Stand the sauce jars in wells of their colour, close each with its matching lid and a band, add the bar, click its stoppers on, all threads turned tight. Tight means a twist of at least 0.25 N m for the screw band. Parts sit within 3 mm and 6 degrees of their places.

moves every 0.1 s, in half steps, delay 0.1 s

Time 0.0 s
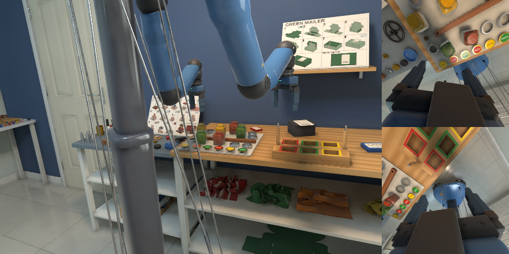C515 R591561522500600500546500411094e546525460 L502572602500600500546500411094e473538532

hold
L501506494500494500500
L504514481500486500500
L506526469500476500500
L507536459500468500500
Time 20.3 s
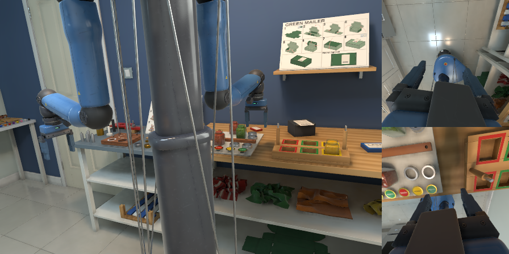C515 R569588560500600499593499463074e520540498 L358589507500600500562500579094e420540458

R405508551502498502500
R405510551500498500500
R405512551500496500500
R406512553
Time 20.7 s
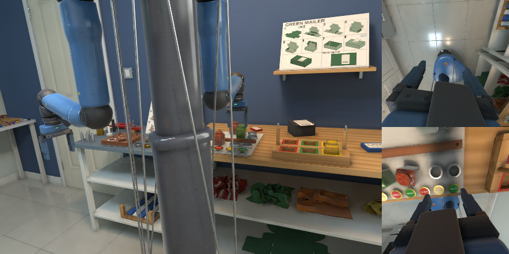C515 R548590571501600499594499465074e519540497 L358589507500600500562500579094e420540458

R406512553500498502500
R406512553500498502500
R407512551502498502500
R407512551502496502500
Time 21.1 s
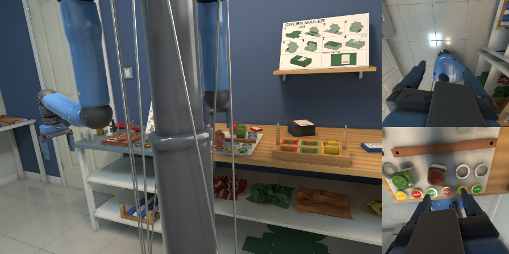C515 R527593583501600499594499467074e520539503 L358589507500600500562500579094e420540458

R407512551
R413510548500498502500
R434508538
R455506525
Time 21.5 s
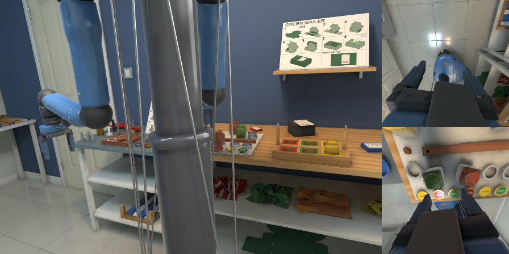C515 R507595594501600500595499468074e517538515 L357589507500600500562500579094e420540458

R477502513
hold
R500500500
hold
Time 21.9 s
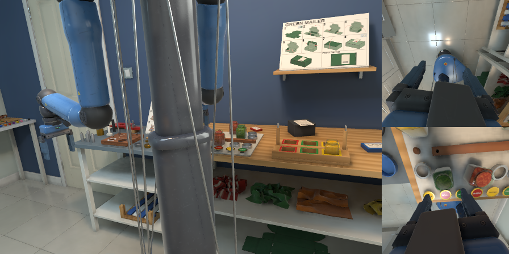C515 R504596595500600500595500468074e516537517 L357589507500600500562500579094e420540458

hold
hold
hold
hold
R502510504500498500500
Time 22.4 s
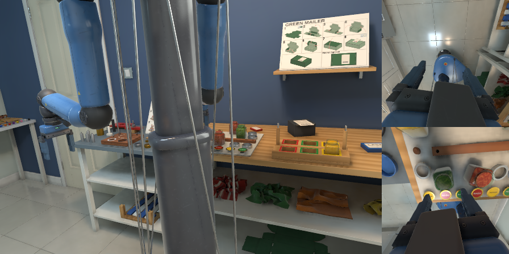C515 R504596595500600500595500468074e516537517 L357589507500600500562500579094e420540458

R505524509
R506534515
R506540519
R506538519
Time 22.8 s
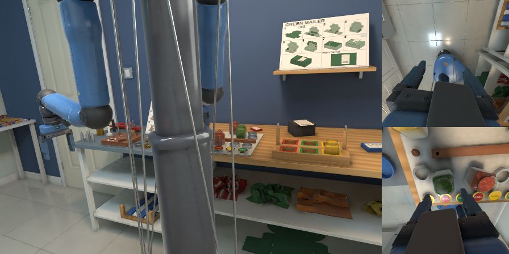C515 R505601597500600500595500469074e516537519 L358589507500600500562500579094e420540458

R504532516
R503526512
R503520510
R503512506
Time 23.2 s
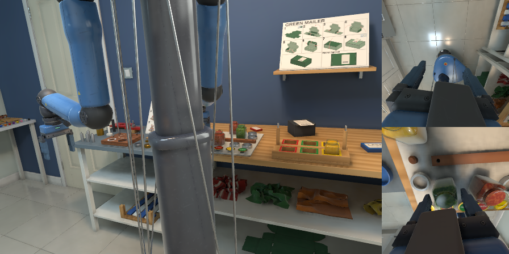C515 R506609601500600500595500469074e516535524 L358589507500600500562500579094e420540458

hold
hold
R500498500500498500476
hold
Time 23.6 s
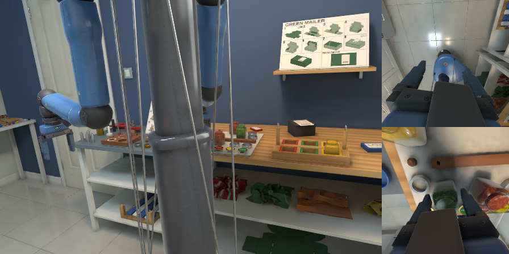C515 R506610602500600500595500470074e516535524 L358589507500600500562500579094e420540458

hold
hold
hold
hold
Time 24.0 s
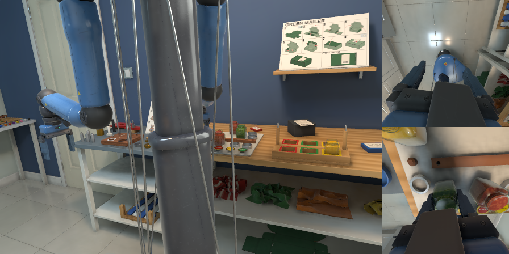C515 R506610602500600500595500470055e516535524 L358589507500600500562500579094e420540458

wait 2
R500480498
R497456492
R489432477500502500500
R483418460
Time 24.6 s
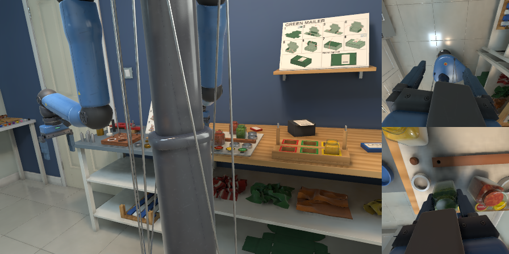C515 R505603601500600500595500470055e516536521 L358589507500600500562500579094e420540458

R492416447500502500500
R509424441500504500500
R539450437
R569474438498502500500
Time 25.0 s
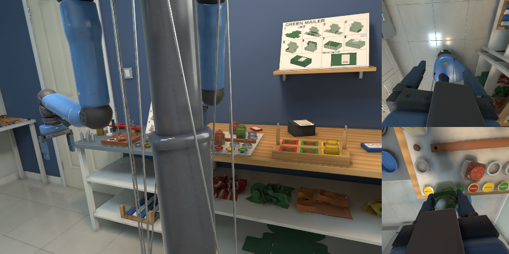C515 R505588591500600500595500468055e517538512 L357589507500600500562500579094e420540458

R586490442500504500500
R590498443
R592500443500502498500
R592500443498502498500
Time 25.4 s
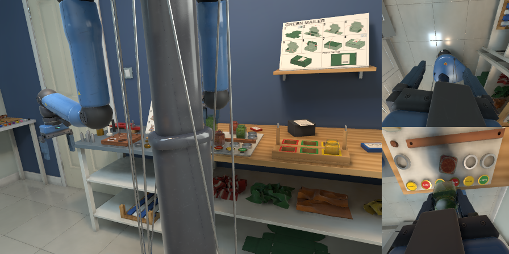C515 R524585576499600500594501466055e519540496 L358588507500600500562500579094e420540458

R592500443
R592500443500502498500
R592500445500504498500
R594502447
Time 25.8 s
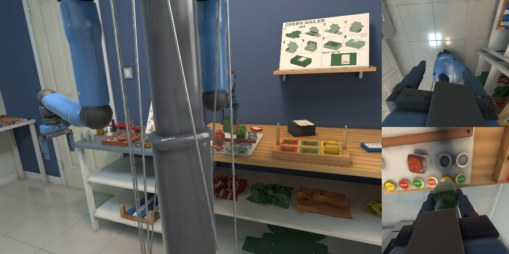C515 R545585563500600500593500464055e516539489 L357589507500600500562500579094e420540458

R596506446500502498500
R597508448500504498500
R597510452
R597512454500502500500
